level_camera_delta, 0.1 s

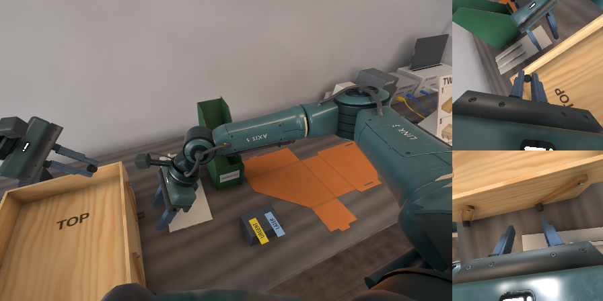R -158 440 269, -51 83 -21, -39 0 92, 55. L -294 326 309, 64 74 23, -27 49 -83, 15. Base. Head -23 42. Camera 499, 0 67 74, 100 0 0

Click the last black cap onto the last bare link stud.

R473514528502500497500 L469495476522524506485 B500500500
